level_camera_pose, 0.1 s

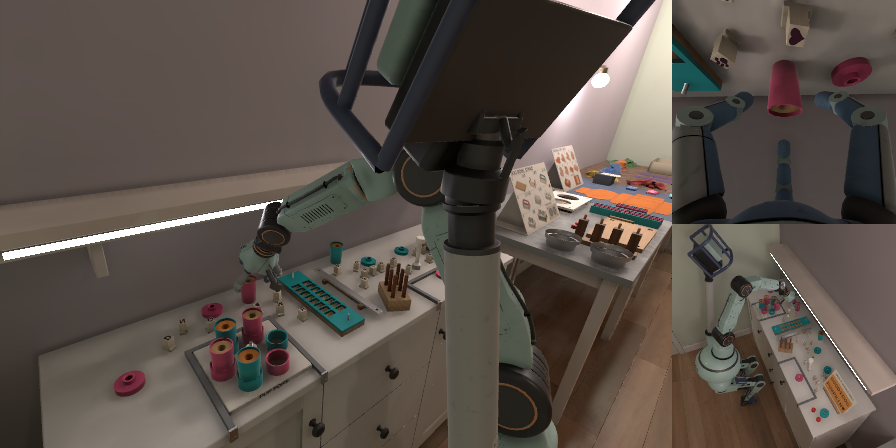R -207 486 788, -38 81 46, -93 -30 -23, 78, tips 0 -47 147, 41 23 147, -41 23 147. Base. Camera 573, 2 38 93, 100 -5 0
R448622447462581546407470477078t500500500i500500500m500500500 B500500500

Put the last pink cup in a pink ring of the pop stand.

R447625448462581545408470477069t500505500i496498500m504498500
